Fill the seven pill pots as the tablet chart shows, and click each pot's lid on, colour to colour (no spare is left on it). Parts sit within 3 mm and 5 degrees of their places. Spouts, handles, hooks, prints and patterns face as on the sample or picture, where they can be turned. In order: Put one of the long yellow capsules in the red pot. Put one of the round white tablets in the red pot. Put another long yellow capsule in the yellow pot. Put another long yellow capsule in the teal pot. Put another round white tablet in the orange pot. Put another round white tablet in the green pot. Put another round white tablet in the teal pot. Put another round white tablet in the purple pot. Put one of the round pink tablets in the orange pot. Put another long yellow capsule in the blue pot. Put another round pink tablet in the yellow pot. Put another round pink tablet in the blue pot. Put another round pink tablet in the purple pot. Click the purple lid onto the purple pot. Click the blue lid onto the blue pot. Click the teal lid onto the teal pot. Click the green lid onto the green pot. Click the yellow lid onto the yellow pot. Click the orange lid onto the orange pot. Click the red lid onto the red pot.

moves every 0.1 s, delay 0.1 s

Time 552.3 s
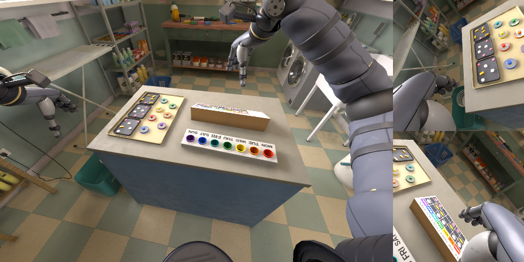C546 R532552366500600500484500599096t515488623i521606624m504606625r487607622l472604602e598547313 L397575335500600500516500401096t515512623i521394624m504394625r487393622l472396602e368573255 E490546

hold
B501500503
B505500512
B511500525
L498501501 B516501538
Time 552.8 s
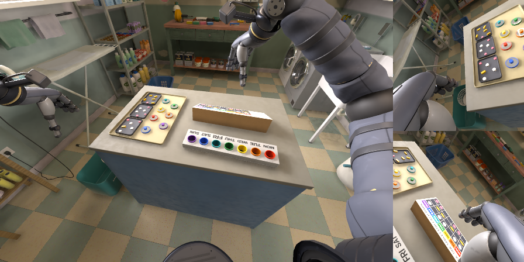C546 R532552366500600500484500599096t515488623i521606624m504606625r487607622l472604602e598548312 L397574335500600500516500401096t515512623i521394624m504394625r487393622l472396602e368573256 E490546

R496501502 L497502501 B520501549
B523501558
R498499500 B527502565
B529502571
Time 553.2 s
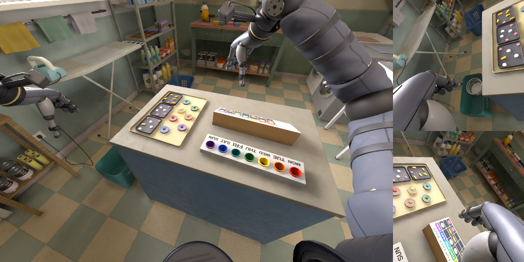C546 R532552366500600500484500599096t515488623i521606624m504606625r487607622l472604602e600547309 L397575335500600500516500401096t515512623i521394624m504394625r487393622l472396602e369573256 E490546

L499500500 B531502574
B532502575
L499500499 B532502576
B531502574
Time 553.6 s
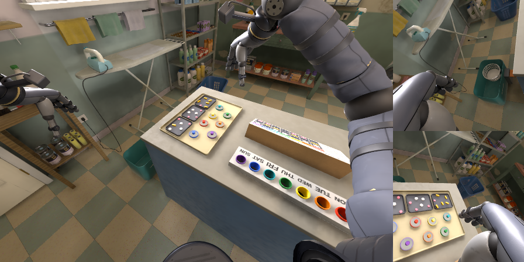C546 R532552366500600500484500599096t515488623i521606624m504606625r487607622l472604602e600547308 L397575335500600500516500401096t515512623i521394624m504394625r487393622l472396602e369573256 E490546

B529502570
B526502563
B522502554
L501499499 B518501544
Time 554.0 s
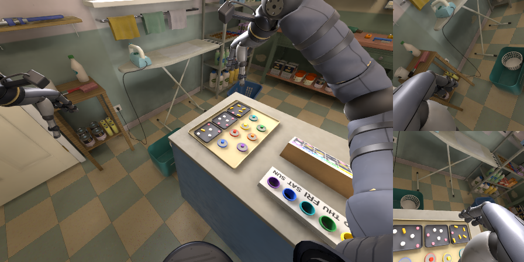C546 R532552366500600500484500599096t515488623i521606624m504606625r487607622l472604602e600547309 L397575334500600500516500401096t515512623i521394624m504394625r487393622l472396602e369573255 E490546

R502499498 B514501532
L502499500 B509501521
hold
R502500499 L502499500 B500501499
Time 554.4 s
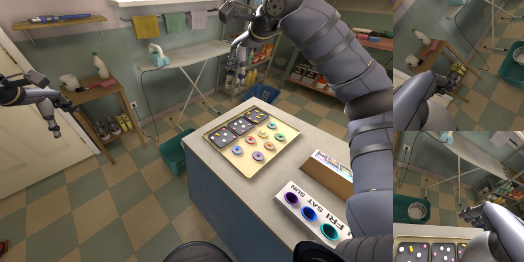C546 R532552366500600500484500599096t515488623i521606624m504606625r487607622l472604602e598547312 L397575335500600500516500401096t515512623i521394624m504394625r487393622l472396602e368573254 E490546

B500501490
B500501482
B500501473
R502501501 L501500501 B500501466
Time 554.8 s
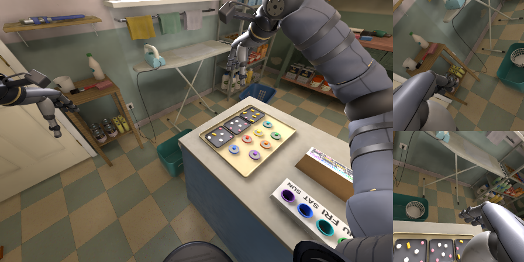C546 R532552366500600500484500599096t515488623i521606624m504606625r487607622l472604602e597547314 L397575335500600500516500401096t515512623i521394624m504394625r487393622l472396602e368573253 E490546

L502499500 B500501459
R502499499 L502499500 B500501452
B500501445
B500501440
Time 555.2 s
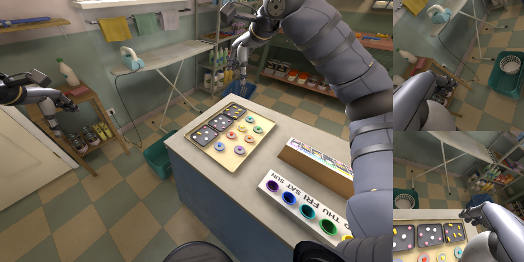C546 R533552366500600500484500599096t515488623i521606624m504606625r487607622l472604602e598547313 L398575335500600500516500401096t515512623i521394624m504394625r487393622l472396602e368573255 E490546

L501500501 B500501435
R501500499 B501501430
B501501425
B500501422
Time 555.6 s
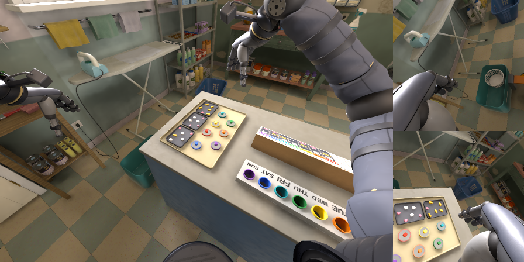C546 R533552366500600500484500599096t515488623i521606624m504606625r487607622l472604602e596547315 L398575335500600500516500401096t515512623i521394624m504394625r487393622l472396602e367573252 E490546

B500501420
B501501418
B501501417
B501501416
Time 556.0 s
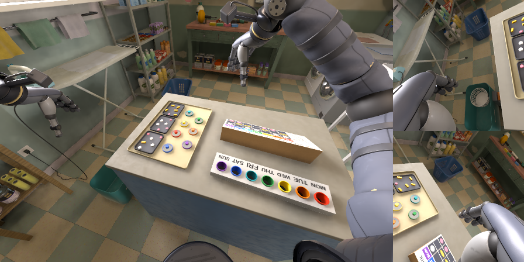C546 R533552366500600500484500599096t515488623i521606624m504606625r487607622l472604602e595548316 L398575335500600500516500401096t515512623i521394624m504394625r487393622l472396602e367573251 E490546

B501501417
B501501418
B500501420
B501501423
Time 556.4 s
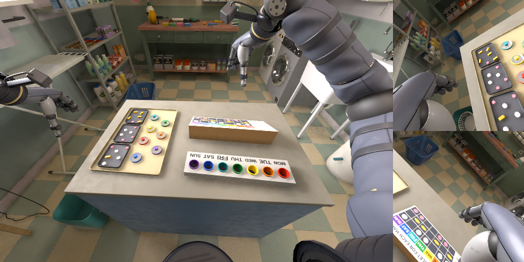C546 R533552366500600500484500599096t515488623i521606624m504606625r487607622l472604602e595547315 L398575335500600500516500401096t515512623i521394624m504394625r487393622l472396602e367573251 E490546

B501501427
B501501430
B501501435
B501501441
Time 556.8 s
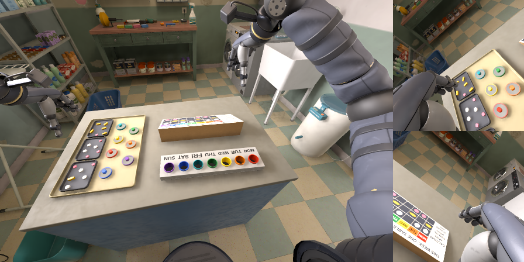C546 R533552366500600500484500599096t515488623i521606624m504606625r487607622l472604602e598547312 L398575335500600500516500401096t515512623i521394624m504394625r487393622l472396602e368573255 E490546

B501501447
L499500499 B501501453
R499500500 B501501461
L499500499 B501501468
